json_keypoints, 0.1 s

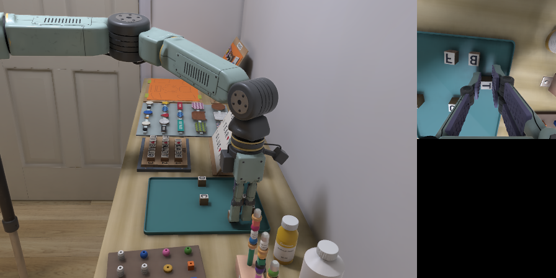R 849 55 33, 0 0 -100, 46 -89 0, 18. Base. Camera 942 -554 493, -24 86 -44, 95 30 6
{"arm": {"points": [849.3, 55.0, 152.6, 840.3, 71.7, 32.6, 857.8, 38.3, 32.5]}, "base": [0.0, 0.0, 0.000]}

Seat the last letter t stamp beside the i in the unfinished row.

{"arm": {"points": [849.3, 55.2, 163.6, 842.1, 68.3, 43.6, 856.0, 41.7, 43.6]}}
